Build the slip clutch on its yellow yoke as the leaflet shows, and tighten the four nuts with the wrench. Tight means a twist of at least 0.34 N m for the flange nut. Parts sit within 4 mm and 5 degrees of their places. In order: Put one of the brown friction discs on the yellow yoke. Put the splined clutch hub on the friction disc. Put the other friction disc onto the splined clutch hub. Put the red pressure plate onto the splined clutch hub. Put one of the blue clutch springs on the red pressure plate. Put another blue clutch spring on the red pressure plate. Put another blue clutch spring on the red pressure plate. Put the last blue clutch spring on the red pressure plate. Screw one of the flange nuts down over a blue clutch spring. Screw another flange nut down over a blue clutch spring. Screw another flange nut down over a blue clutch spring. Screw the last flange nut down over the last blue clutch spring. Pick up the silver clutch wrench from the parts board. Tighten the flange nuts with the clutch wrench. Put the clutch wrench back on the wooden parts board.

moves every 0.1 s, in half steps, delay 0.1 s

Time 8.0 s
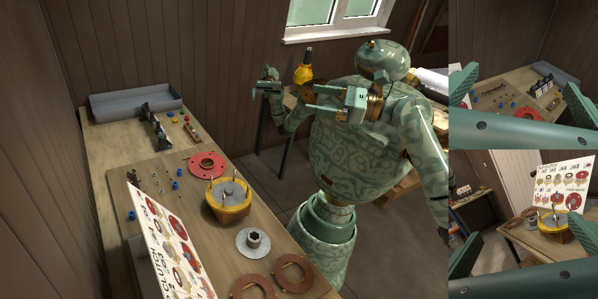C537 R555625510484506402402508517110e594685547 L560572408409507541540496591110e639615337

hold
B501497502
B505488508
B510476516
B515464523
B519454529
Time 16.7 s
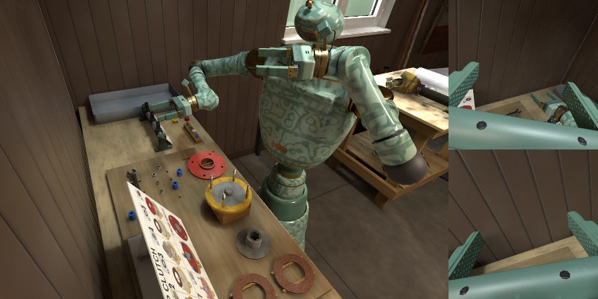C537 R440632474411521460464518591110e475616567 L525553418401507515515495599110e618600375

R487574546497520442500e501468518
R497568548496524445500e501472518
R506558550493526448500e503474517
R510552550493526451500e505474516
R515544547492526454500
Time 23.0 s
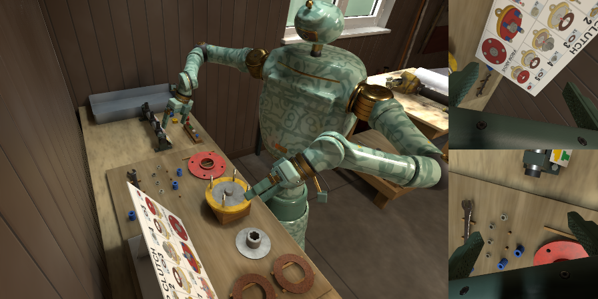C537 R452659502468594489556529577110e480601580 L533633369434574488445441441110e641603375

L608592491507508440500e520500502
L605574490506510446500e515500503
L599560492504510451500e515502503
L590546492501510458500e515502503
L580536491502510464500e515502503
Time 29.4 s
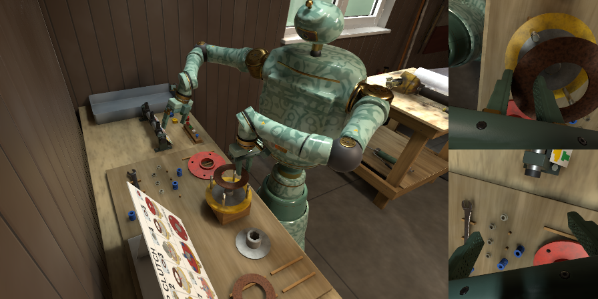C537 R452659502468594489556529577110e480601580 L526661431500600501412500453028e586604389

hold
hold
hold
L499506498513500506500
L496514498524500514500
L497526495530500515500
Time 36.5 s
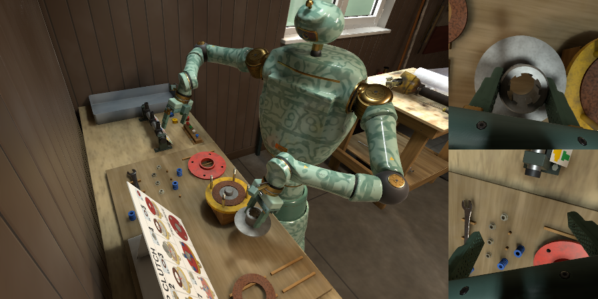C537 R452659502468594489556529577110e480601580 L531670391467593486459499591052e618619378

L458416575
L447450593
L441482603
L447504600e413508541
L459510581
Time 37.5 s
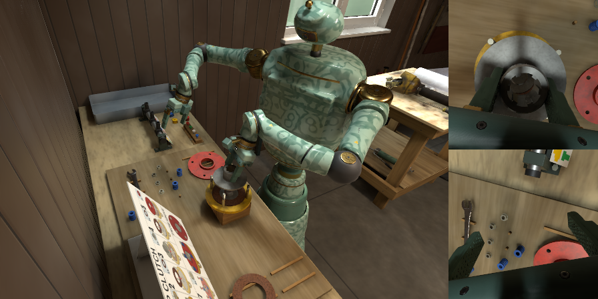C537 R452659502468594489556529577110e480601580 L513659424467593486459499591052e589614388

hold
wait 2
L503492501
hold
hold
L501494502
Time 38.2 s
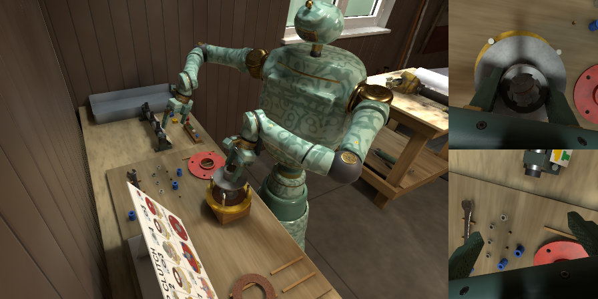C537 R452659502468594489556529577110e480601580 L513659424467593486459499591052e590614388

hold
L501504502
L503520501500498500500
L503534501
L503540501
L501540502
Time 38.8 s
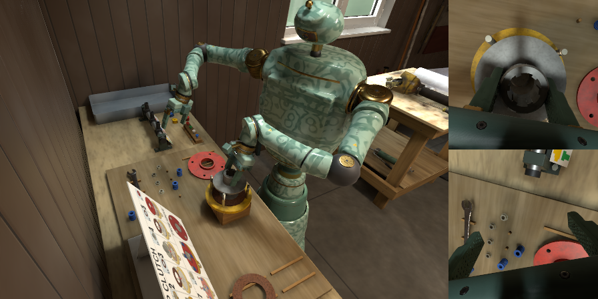C537 R452659502468594489556529577110e480601580 L513666424467593486458499591052e590619389

L503536501
L503530501
L504522502
L504518502
L501514502
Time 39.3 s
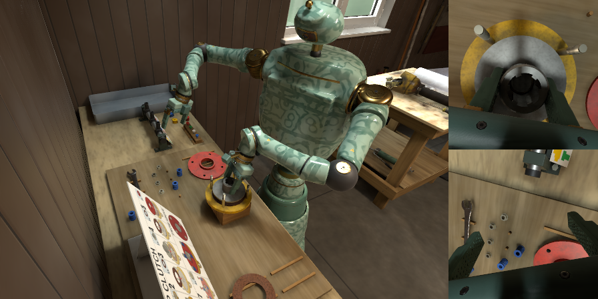C537 R452659502468594489556529577110e480601580 L513675424467593486458499591052e591625391

L500508500
hold
hold
L501498502500500500514
hold
hold
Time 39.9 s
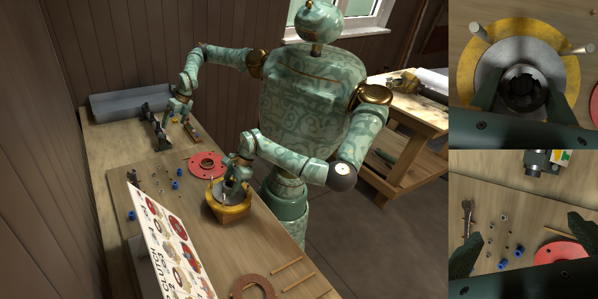C537 R452659502468594489556529577110e480601580 L513677423467593486458499591066e591625391

L503502501
L503498501
L509478504
L516454507
L517428506
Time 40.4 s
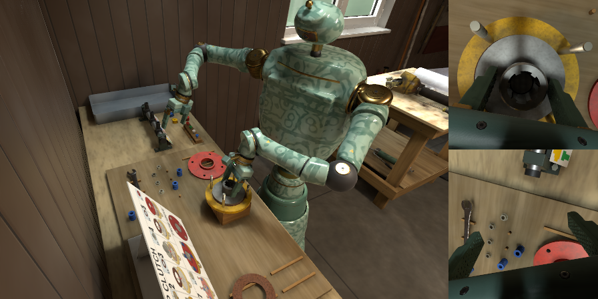C537 R452659502468594489556529577110e480601580 L514674424467593486458499591066e592623390

L517410502500498500500
L519402480504486500500
L521406453510472501474
L530438420517454502500
L539472395522440501500
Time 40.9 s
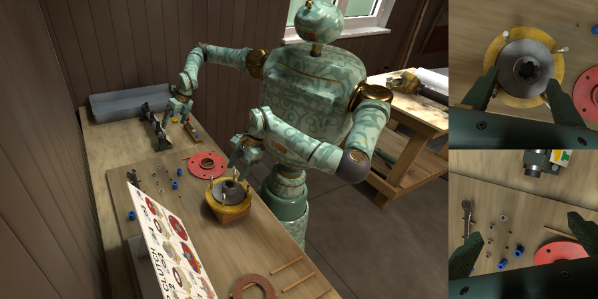C537 R452659502468594489556529577110e480601580 L519651418468594486446494584040e597607382

L543492383523434500500e576496468
L545498377523432500500
L544500380522432501500
L543502383519432501500
L544506385518432499500
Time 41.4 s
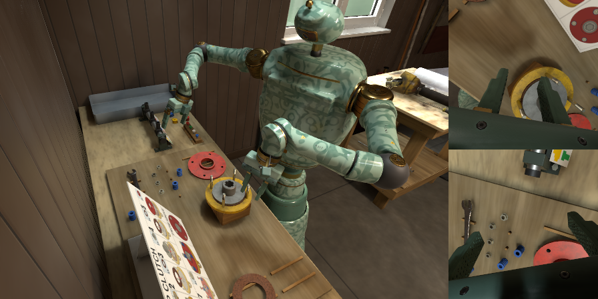C537 R452659502468594489556529577110e480601580 L531649387475596489408480534040e616606376

L543514386518434499500
L539538395514440501500
L534568411512446500500
L528592428509458499500
L522608446506468499500
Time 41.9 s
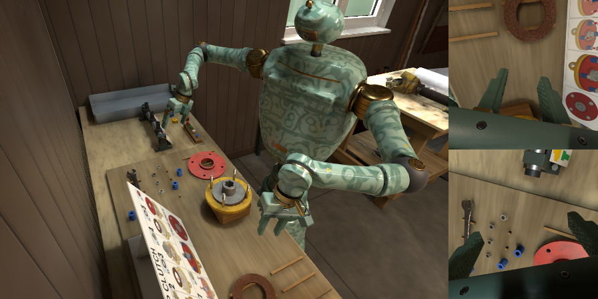C537 R452659502468594489556529577110e480601580 L541660359481598491405479476040e623611375

L516612456504474500500
L514610460503476501500
L512586468502482499500
L509560479502488499500
L502530492500494500500
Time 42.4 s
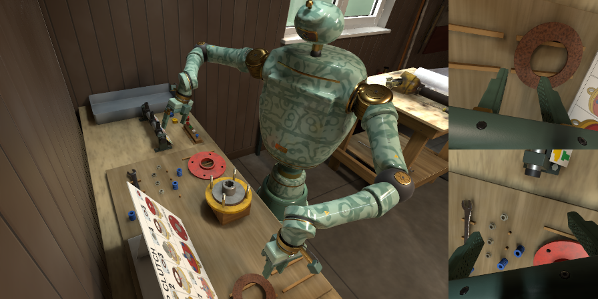C537 R452659502468594489556529577110e480601580 L545687347484598492413482455040e621622379

L500510500498498501500
hold
hold
L497514499
L495530499
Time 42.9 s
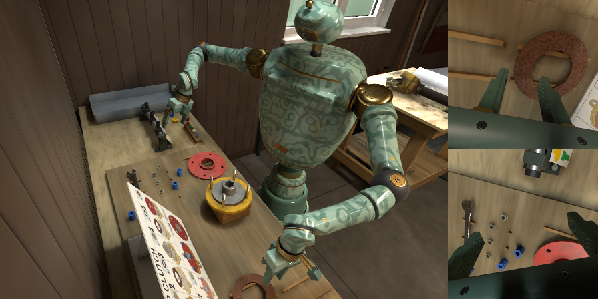C537 R452659502468594489556529577110e480601580 L545690347483598491414481453040e620623379

L495536499
L495534499
L495532499498502501500
L496528498
L497516499
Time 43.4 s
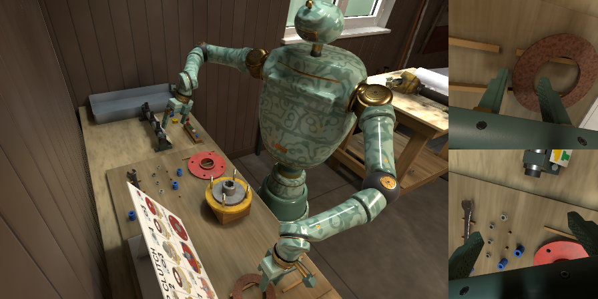C537 R452659502468594489556529577110e480601580 L544699346483598491413481454040e616627382

hold
hold
L502498499500500500475
hold
L500500500
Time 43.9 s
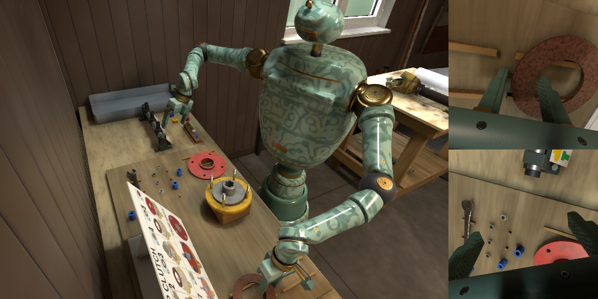C537 R452659502468594489556529577110e480601580 L544700346483598491413481454040e616627382

hold
hold
L501498502
hold
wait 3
L499478503
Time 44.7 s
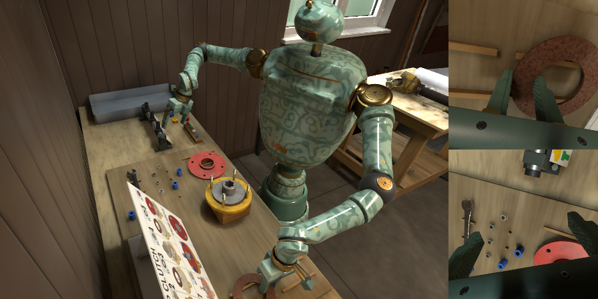C537 R452659502468594489556529577110e480601580 L544700346483598491413481454028e616628382

L499458510
L492444539
L485440571
L481436592e513470486
L479438600
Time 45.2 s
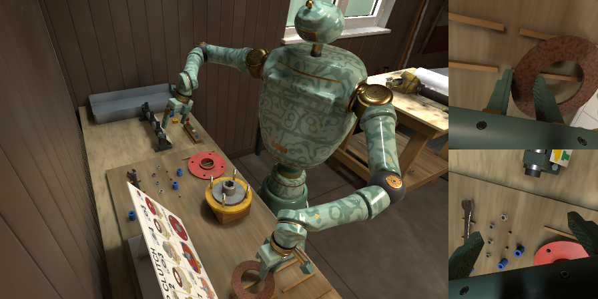C537 R452659502468594489556529577110e480601580 L541688356483598491413481454028e620622379

L476436603
L477436605
L478434603
L477436605
L476438606
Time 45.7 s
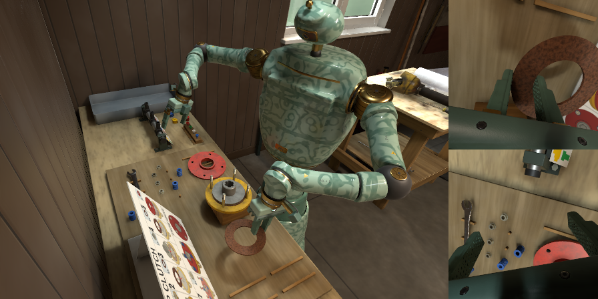C537 R452659502468594489556529577110e480601580 L535671383483598491413481454028e615614377

L477442608
L476454611
L474470616
L474488619
L476500611
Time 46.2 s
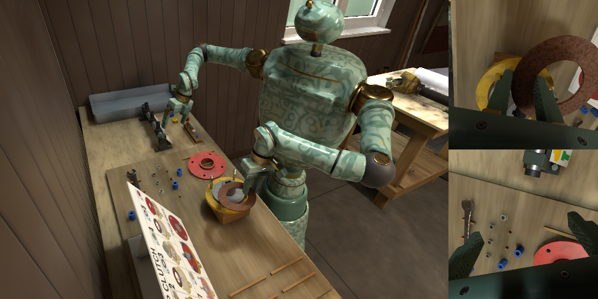C537 R452659502468594489556529577110e480601580 L529660413483598491413481454028e598606382

L484506588
L489504562
L495502531
hold
L500500500
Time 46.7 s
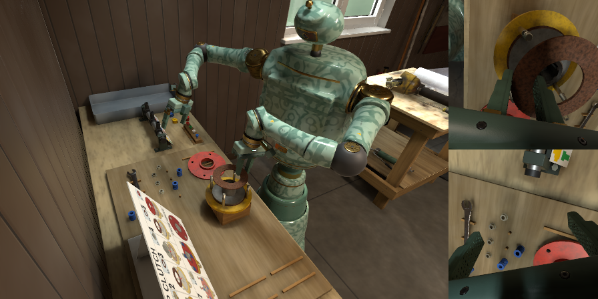C537 R452659502468594489556529577110e480601580 L525661430484598491413482454028e589606387

hold
L500500500501500502500
L503504501511500507500
L505512501524500514500
L505522501530500515500
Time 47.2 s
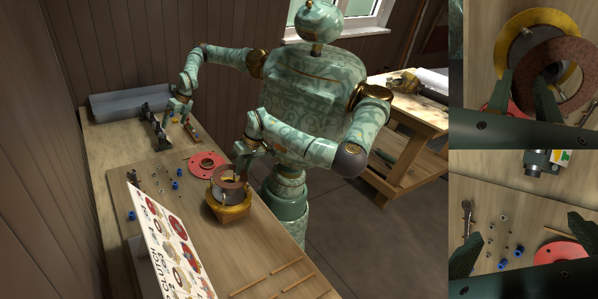C537 R452659502468594489556529577110e480601580 L525662430480598497414481453028e594611385

L503530501530500515500
L500534500521500513500
L500534500513500506500
L500534500
L500532500498500501500
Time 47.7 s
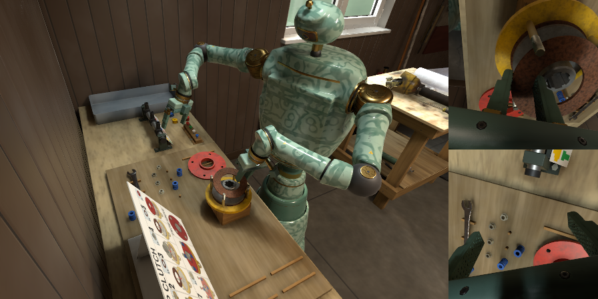C537 R452659502468594489556529577110e480601580 L525670430471594516416482450028e604623384

L500528500488500495500
L500522500481500490500
L500518500474500487500
L500516500473500485500
L502514499477500488500
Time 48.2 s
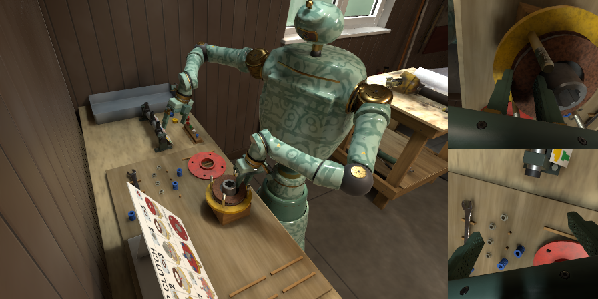C537 R452659502468594489556529577110e480601580 L525677430478597502414481452028e595621387

L502512499482500492500
L501508502489500497500
hold
hold
L502500499
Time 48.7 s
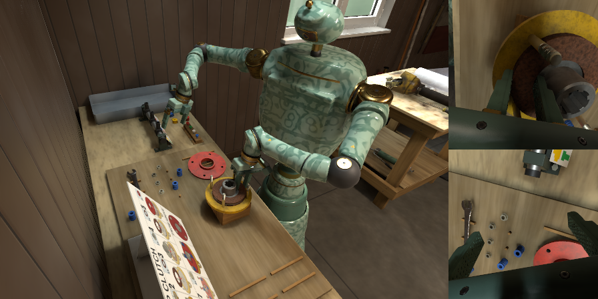C537 R452659502468594489556529577110e480601580 L525680430483598491413480454028e591620389

hold
hold
L503500501499500498500
L503500501499500498510
L503500501500500500504
R503500498500498500482 L499498498500500500500
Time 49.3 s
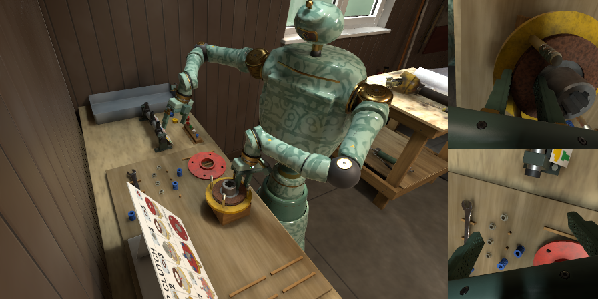C537 R452659502468594489556529577110e480601580 L526680430483598491413481454037e591620389

R513508495504484500500 L499488498
R531516489509466499500 L501472502
R553528479516440500500e492510486 L506448503
R569538472522418501500e488516479 L517432502
R580542466523406503500 L536432479497500499500
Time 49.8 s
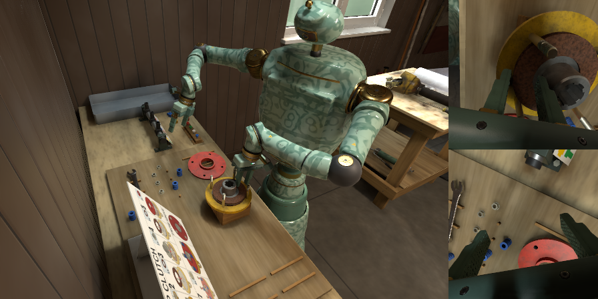C537 R460664498471595487527521594092e478604577 L527672431484598491413481454032e591613387

R586548465523398503500 L555442452495500499500e553458460
R588548465523396503500 L571452431495500499500e576466456
R588546465521398504500 L579458425494498497500e591468457
R584544466517400506500 L583464420492498498500
R575542471515408505500 L584472417492500498500
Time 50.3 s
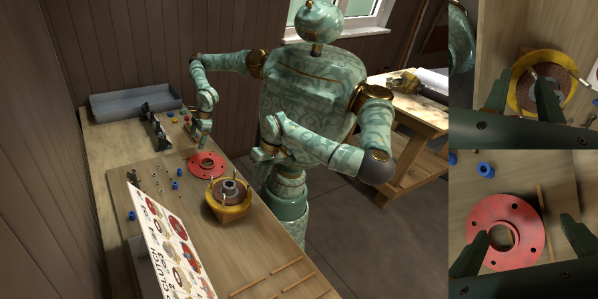C537 R483677489480597484439501579092e475615567 L544658416484598486413479455032e612603377

R558532476510428506500 L587480415491500496500
R539520484506454503500 L587488415491500496500
R521510493503476501500 L587494415491498496500
L587498415491498496500
L587500415491500496500
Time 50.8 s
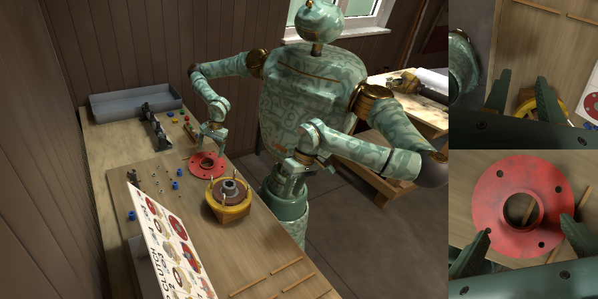C537 R495683485485597482409493541092e474621561 L566654393486597478413477456032e643601375

L587500415492500498500
L587500415492498498500
L586500416491498496500
L584498417491498496500
L580498422492500498500
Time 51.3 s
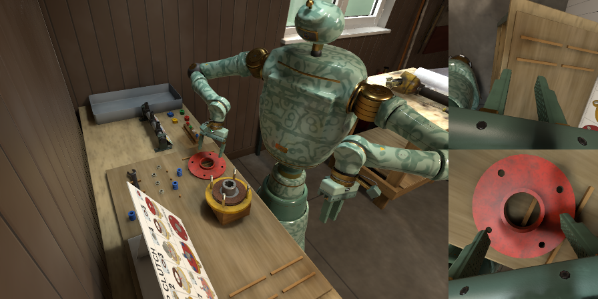C537 R495683485485597482409494541092e474621561 L590654370488595471413476457032e671600384

L564498438493500500500
L543500459
L522500478
L508500493499500498500
hold
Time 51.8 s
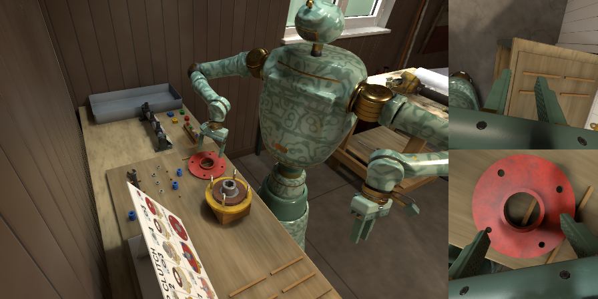C537 R494683485485597482409494541092e474621561 L602654358489594467413475458032e679598390

hold
hold
hold
L498500501
hold
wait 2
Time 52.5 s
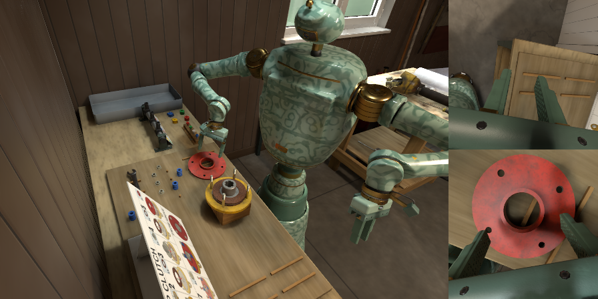C537 R494683485485597482409494541092e474621561 L602654358489594467413475458032e679598390

R497514495498500501500
R494528490
R494534490498500501500
R495530491
R494530494497500499500
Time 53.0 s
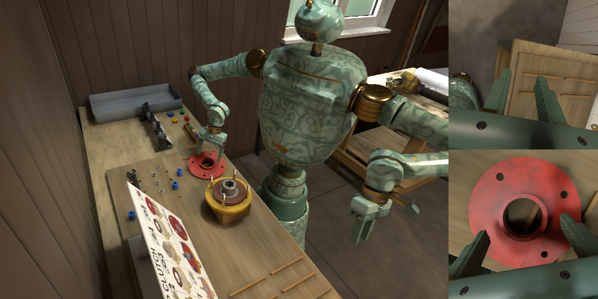C537 R493690482484597481409494542092e475624560 L602654358489594467413475458032e679598390

R494530494
R497528495
R497524495
R498514497
hold
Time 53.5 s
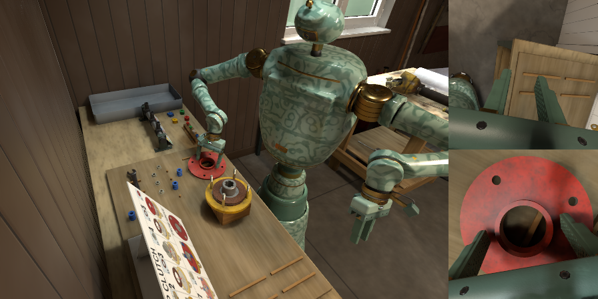C537 R492696481485597480409494542092e476627559 L602654358489594467413475458032e679598390

hold
R501500502500500500460
R501500502500500500460
R500500500500500500470
hold
R500498500
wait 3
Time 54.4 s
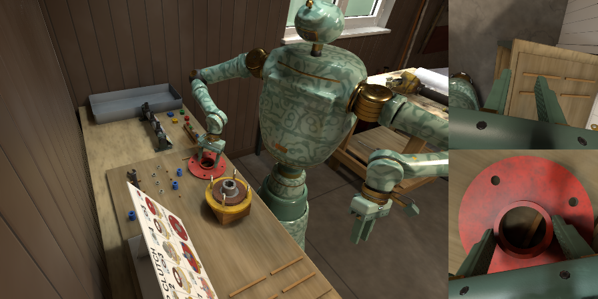C537 R492697481485597480409494542073e476627559 L602654358489594467413475458032e679598390

hold
hold
R500496500
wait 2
R501476497
R500454493
R502426476498502501500 L501498502
R508402458497504502500
R510390441494504501500
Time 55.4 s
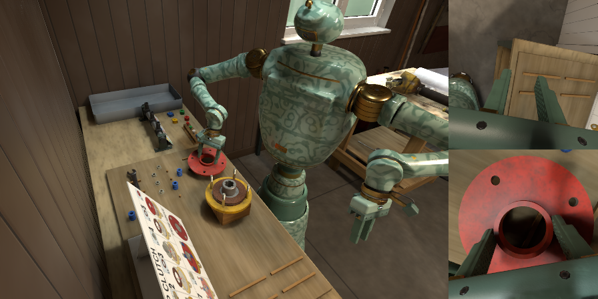C537 R493684477485597481410495543073e473624554 L602654358490594467413476458032e679598390

R511390434494506501500
R510392430496506500500e476464417
R513396426496506500500e477456412
R515412413493508500500e487460401
R518434399491510501500e498472395
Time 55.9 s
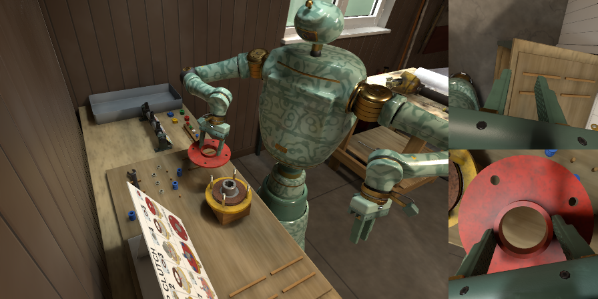C537 R496659458485597479413497549073e468615532 L602654358490594467413476458032e679598390

R519468392493510500500e511492395
R519496397493510500500e521508405
R515508418496508500500e522512425
R512504445496506500500e518508451
R506496474e508502477
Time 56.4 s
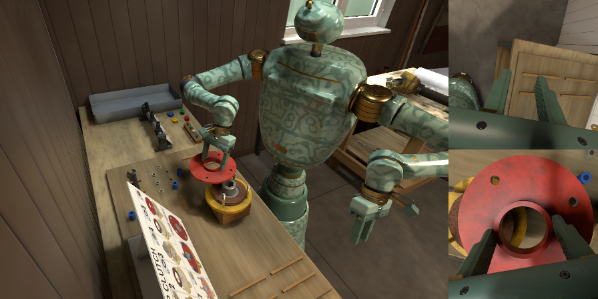C537 R500659435485596477417500556073e473617510 L602654358490594467413476458032e679598390

Re501496495
hold
hold
hold
R503490501
R511490496
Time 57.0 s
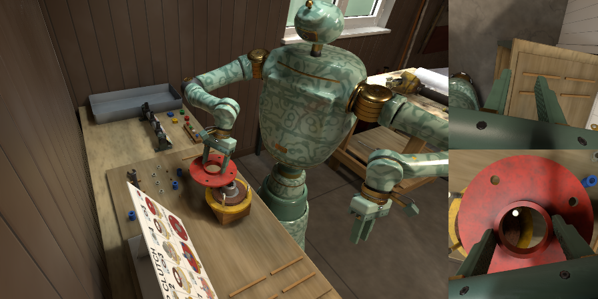C537 R500659433484596476417501556073e473617509 L602654358489594467413476458032e679598390

R528490484
R542490473
R554488465499500498500
R555490464
R553492467
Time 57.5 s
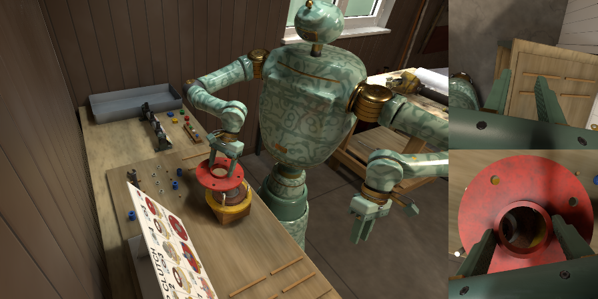C537 R510659427485596476418501557073e478616498 L602654358490594467413476458032e679598390

R536496479
R517502493500500500500
R504508500
R501510502
R501512502
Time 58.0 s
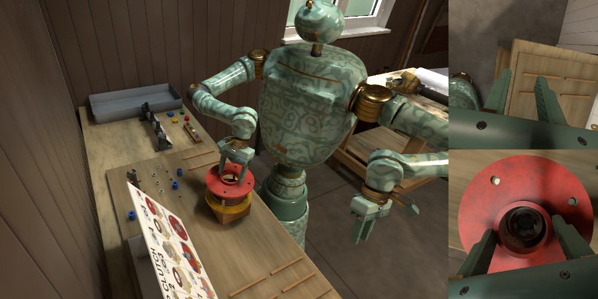C537 R516662423486596477418501557073e481618494 L602654358489594467413476458032e679598390

R502518503
R502514503
hold
hold
hold
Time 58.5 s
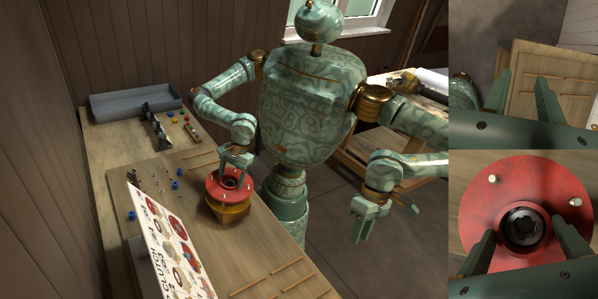C537 R516667423486596477418501557073e482621495 L602654358489594467413476458032e679598390

R501490502
hold
R501494502
R502498503499500498500
R502502503
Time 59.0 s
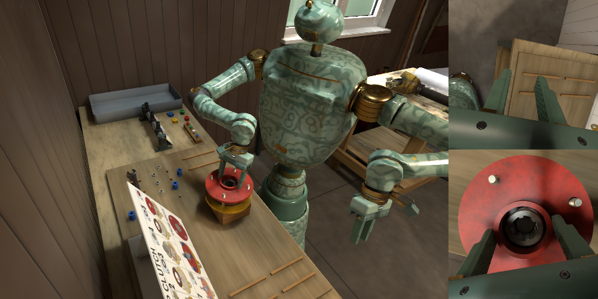C537 R516667423486596477418502557073e482621495 L602654358489594467413476458032e679598390

R501500502
R501496502
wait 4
R502492503
hold
hold
R502490503
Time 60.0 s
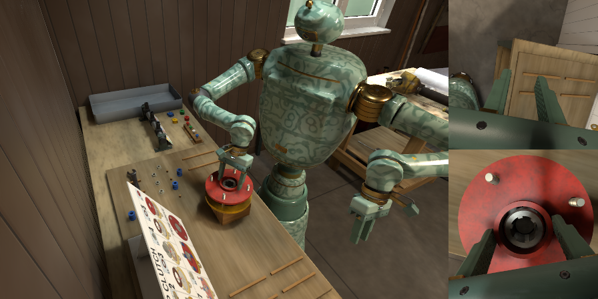C537 R516669423487596477418502557073e482622495 L602654358489594467413476458032e679598390

hold
R501492502
R501504502
R504514502
R504518502
R501512502
hold
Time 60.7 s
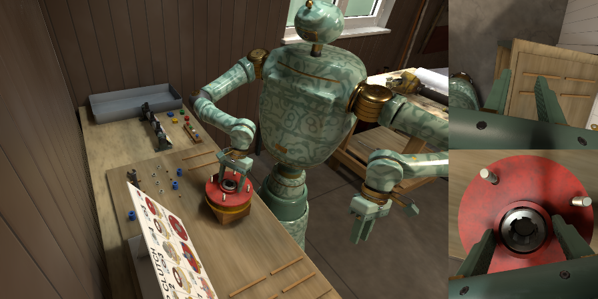C537 R516673423487596477418502557073e483626496 L602654358489594467413476458032e679598390

R501494502
hold
hold
R501498502500498500513
hold
